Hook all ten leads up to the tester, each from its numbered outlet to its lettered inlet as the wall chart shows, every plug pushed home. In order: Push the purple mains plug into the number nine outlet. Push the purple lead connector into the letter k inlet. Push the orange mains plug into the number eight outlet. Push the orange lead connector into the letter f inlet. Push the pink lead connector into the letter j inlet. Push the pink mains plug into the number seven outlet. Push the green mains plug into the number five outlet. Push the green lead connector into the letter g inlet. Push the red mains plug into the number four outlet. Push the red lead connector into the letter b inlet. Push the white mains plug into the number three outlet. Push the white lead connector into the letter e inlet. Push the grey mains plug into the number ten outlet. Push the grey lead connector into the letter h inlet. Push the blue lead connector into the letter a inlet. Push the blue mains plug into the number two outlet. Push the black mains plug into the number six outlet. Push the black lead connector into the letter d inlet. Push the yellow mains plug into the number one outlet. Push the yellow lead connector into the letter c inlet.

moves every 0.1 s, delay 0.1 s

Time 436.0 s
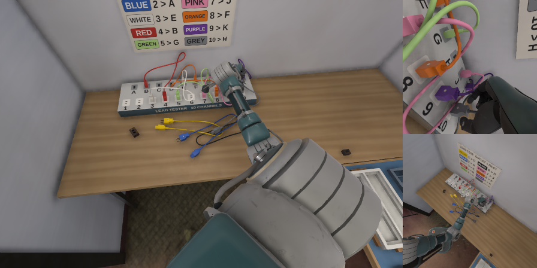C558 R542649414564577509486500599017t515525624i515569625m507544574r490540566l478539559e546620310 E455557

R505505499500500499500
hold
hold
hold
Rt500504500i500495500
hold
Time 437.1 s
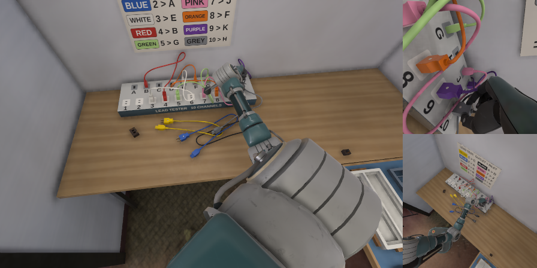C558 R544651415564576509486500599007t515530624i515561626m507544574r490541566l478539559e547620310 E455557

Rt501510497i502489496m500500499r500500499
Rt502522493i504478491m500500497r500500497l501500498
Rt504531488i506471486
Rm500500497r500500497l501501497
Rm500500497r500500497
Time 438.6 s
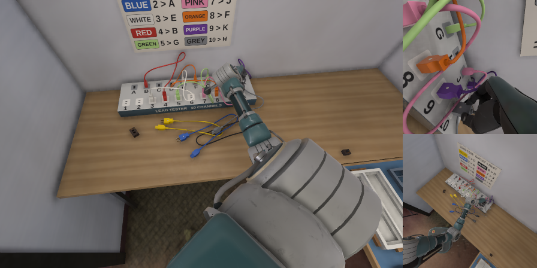C558 R544651415564576509486500599004t515532624i516558625m507544565r490542558l479541552e547620310 E455557

R500506496t505540479r500501498
R500509495
R501511495
R501514494
R501516493
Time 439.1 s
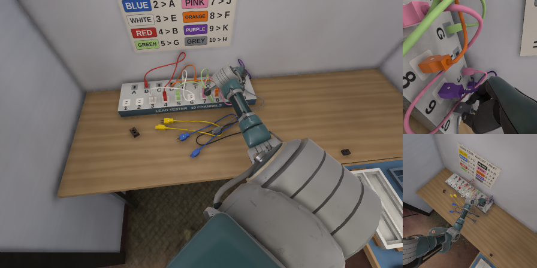C558 R544651415564576510486499599003t514534624i516559626m507545563r490543556l478542551e547620310 E455557

R501519492
R501522492i509459476
R502522491
R502518490
R502518488
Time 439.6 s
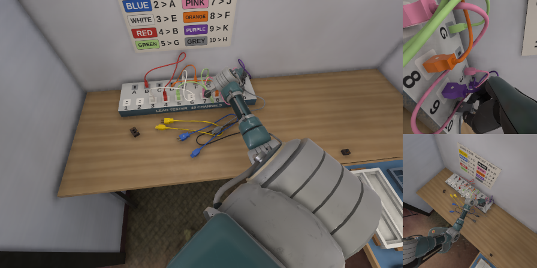C558 R544653415564576512486497599002t514536623i515561626m507545563r490543556l478542551e548621309 E455557

R502518488
R502518488
hold
hold
hold
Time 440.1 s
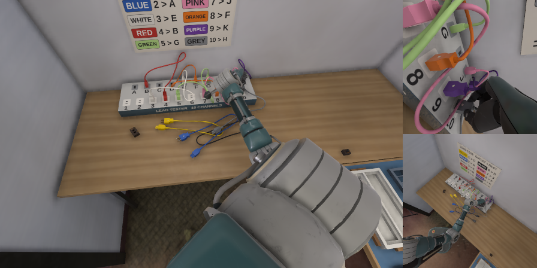C558 R544653413564576512486496599000t513540622i515566626m507545563r490543556l478542551e548622307 E455557

R501512494498501500500t506528485i509456478r500499500
R500506497500500500500t504511495i505474491m499499504r500498503l501499503
R500501501t502490501i501498498m500497507r500496505l501498507
R500498503t502483502i500508499m500499506r500499505l500498505
R499498501t500483501i498511499r500499504
Rt500487501i498512500m500500502r500500504l500500502
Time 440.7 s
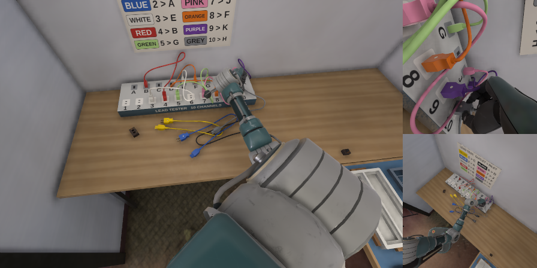C558 R544653414564576513486495599007t515531623i516564625m507543569r490540561l479540556e548621307 E455557

Rt500496500i499508500m499500505r500500504
Rr500500503
R500499499t500502500i500502500l500500501
hold
Ri500499500
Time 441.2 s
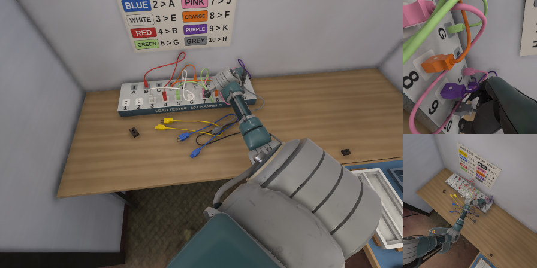C558 R544652414564576512486496599024t515521624i515576625m506543574r490540566l478540559e548621308 E455557

Rl501499501
Ri500498500
R499497499t500495500i500503500
R492487496500500502500t500493500i500506500
R486475493500500504500i500507500e500498503
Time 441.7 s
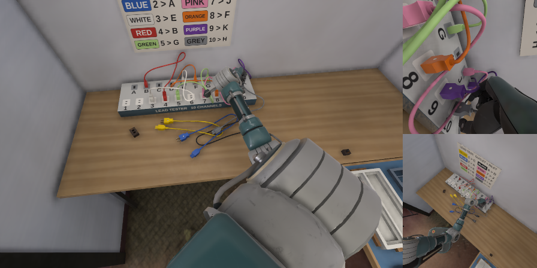C558 R544652414564576512486496599023t515521624i515575625m506543574r490540566l479539560e547621308 E455557

R485468488499499510500i500506501
R490466483498499516500i500503500
R495467475497498522500i500498500
R498469469496497524500
R500471461496495523500
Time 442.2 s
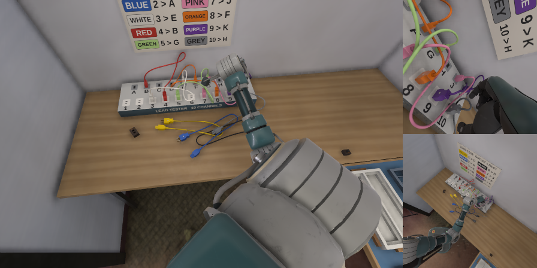C558 R537638407546588511485496599033t515515624i515582625m506543574r490540566l479539560e549622306 E455557

R500474454496494521500
R499481447495492520500
R499490445494491520500
R498505448493489521500
R497518455492488521500
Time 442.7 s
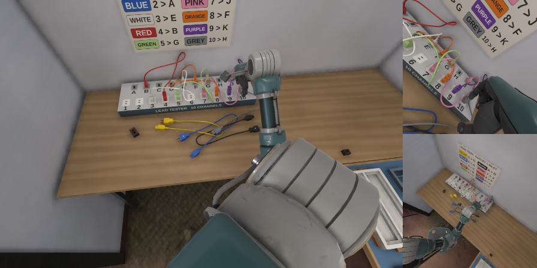C558 R536627384508599506475497597032t515514624i515580625m506543574r490540566l479539560e553627293 E455557

R495532466490487522500
R493541477489487522500
R491545491489487523500
R489544503488487522500e493499513
R487541516488487521500
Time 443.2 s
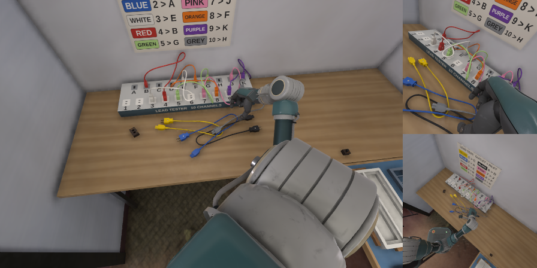C558 R532643368470594486454499589032t515514624i515580625m506543574r490540566l479539560e551631281 E455557

R486537524488487519500
R491524519492492512500
R496510507
R499501499500500500500
hold
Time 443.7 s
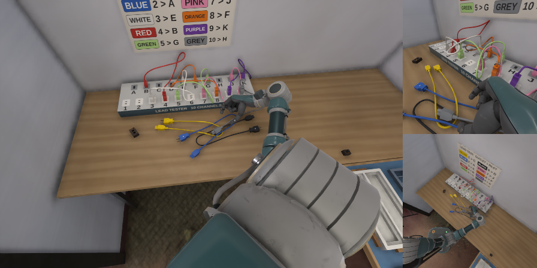C558 R526658375451580464440500580032t515514624i515580625m506543574r490540566l479539560e549627294 E455557

R500500498500500500500
R500500499499500500500t500501500i500498500
R493505494492500498500t500505500i500495500
R484513488483500496500
R480518484479501496500i500495500
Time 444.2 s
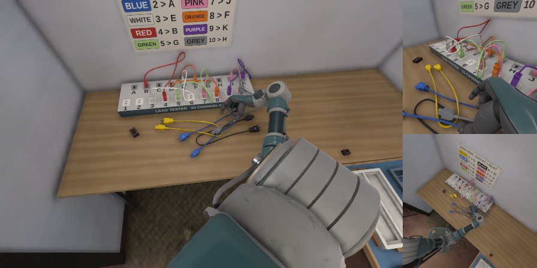C558 R525658374452579461440504580030t515515624i515578625m506543574r490540566l479539560e549627295 E455557

R481518485480501496500t500504500i500495500
R485517488486500497500
R490515492493500499500t501507499i501493499m500500499r500500499l500500499
R495510495t500499500i500499500m500501500l500501500
Rt500505499i500494499
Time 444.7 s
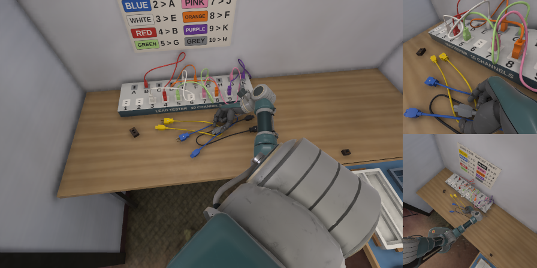C558 R517667367456567440442530576020t515522624i515571625m506543574r490540566l479539560e546627297 E455557

Rt501515497i502485497m500500498r500500498l500501498
R499500498500500499500t502523494i503478493m500500497r500500497
R500500498t499495501i499506501m500500501r500500501l500499501
Rt499488503i498514503l500500501
Rt499486502i497516503m500500502r500500502
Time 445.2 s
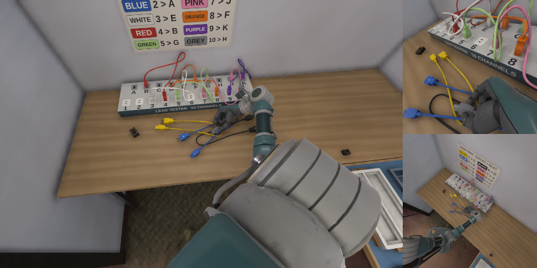C558 R516668367457567440442530576004t516532622i517559623m506543572r490540564l479540558e546627297 E455557

Rt500494501i498510501l500500501
Rt500508500i499499501
Rt500509500
Ri499497501
Rt500506500i500495500
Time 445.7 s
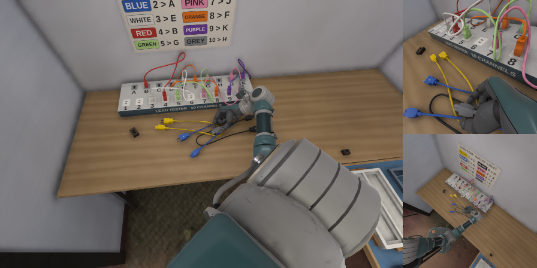C558 R516668367456567440442530576013t515527625i516567626m506543574r490540566l478539560e546627297 E455557

Rt500505500i500494500
Ri500493500
Rt500500499i500493500
Ri501492499
Ri501491499
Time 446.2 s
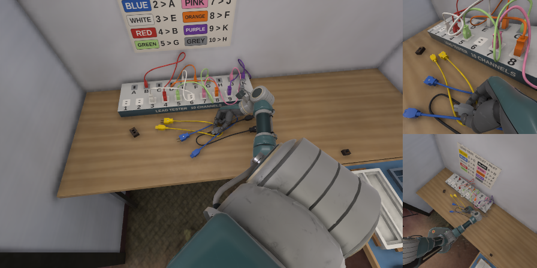C558 R516668367457567440442530576006t515531625i516561627m506543574r490540566l478539560e546627297 E455557

Rt500501500i501491499
Rt500501500i501492499
Rt500505499i501493498
Rt501511497i502489496m500500498r500500498l500500498
Rt501516496i502486495m500500497r500500497l501500497
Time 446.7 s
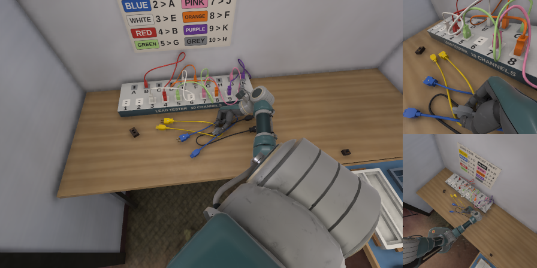C558 R516668367457567440442530576006t515527625i516554626m506543574r490540566l479539560e546627297 E455557

R500495498499500500500t501517496i502487495m500500497
R500486498497500498500t502516497i502491497m500500497r500500497l501501497
R502481496496499496500t502513498i501494498m500500497r500500497
R506482492496498496500m500500497l500500498
R510487487496497497500t503515497i501492497m500500497r500501498l500500498e515496500
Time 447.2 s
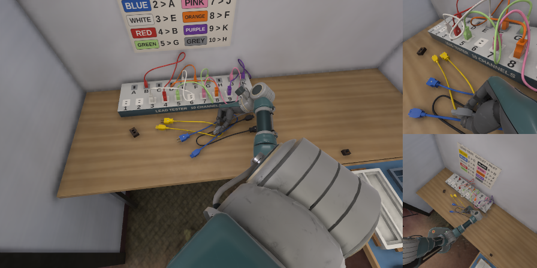C558 R517664366459567438443534575005t513526625i517550625m506544569r490540562l479540556e547627297 E455557

R513490484496496497500t502514498i501493498r500501498e523494497
R515493483496495497500m500501498l500501499e527492496
R515497483496495497500m500501500r500501499e527491496
R514502483495496496500t503513497e527491496
R514506483495496496500e526490496
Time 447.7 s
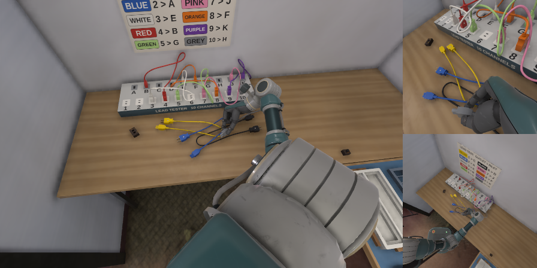C558 R524660359468564431440543568005t513528626i517552626m506544566r490541559l479540554e557624295 E455557

R514508483496496497500e524489496
R515509483496496497500e520490496
R512508485497497497500e513494497
R506504492498498498500
hold
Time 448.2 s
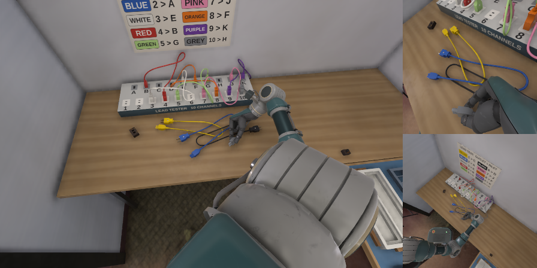C558 R532663351476561424439552560005t513529626i517553626m506545567r490541559l479541554e568620292 E455557

hold
R499500499
hold
hold
hold
R499500499
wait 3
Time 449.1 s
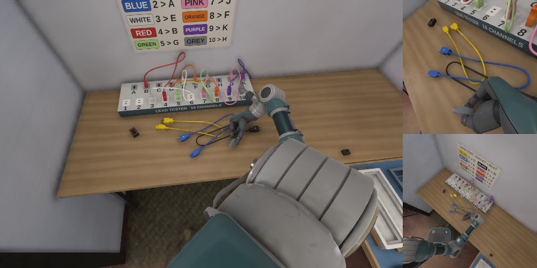C558 R532664350477560423439552559005t513529626i517553626m506545567r490541559l479541554e568620293 E455557

R499504500495500494500e507491512
R499508500489500488500e507486523
R499510501485500485500e502485529
R499509501486500487500e500485529
R499505500491500491500e501488520
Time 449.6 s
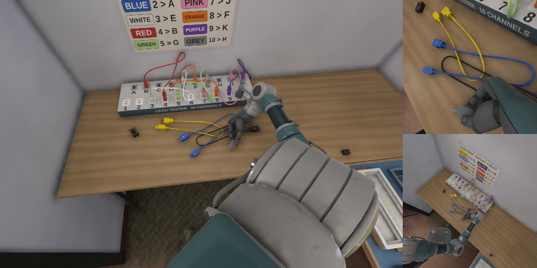C558 R532667350487551415448570550005t513529626i517553626m506544567r490541559l479541554e570615299 E455557

Rt503513497i502489496
R501504498t503514497i502488496m501500500r499501500l500500499
Rt503515496i502487495m501501499r499501499
Rt503517496i502486495m501501498l500501498
R501503497499501501500t503517495
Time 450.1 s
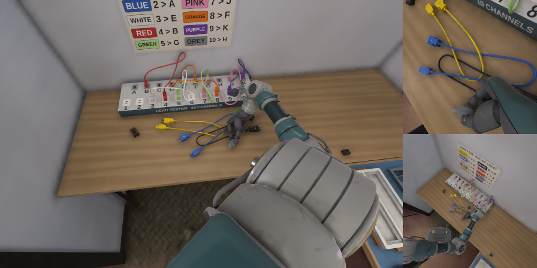C558 R532667351490548413452575547004t513529626i517553626m506544565r490541557l478541553e570612305 E455557

R501503497502501504500t503511497i501493498m501500502r500500501l500500501
R501503497505501507500t502501498i498508500m500500506r500499506
R501503498509501511500t502494499i498519500l500499504
R500502499512500514500t501492499i498520499m500500507r500499506l500499504
R500501499514500516500i499515498m500500506r500500505
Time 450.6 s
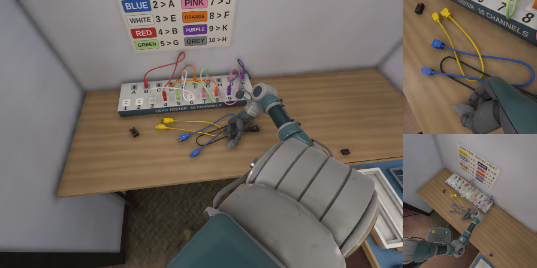C558 R532667351483555418445563554010t515527624i516561626m506543568r490540560l478540554e572614301 E455557

R500502499516500517500t500497500i498513499m500500505r500500505l501499504
R500502498517500518500i498512500m500501504r500500505l501500504
R501502497518500518500i498512501m500500502r500501505l501500505
R501502497517501517500i498511502r500501502l500500505
R501503497516501516500i498510502r500501499
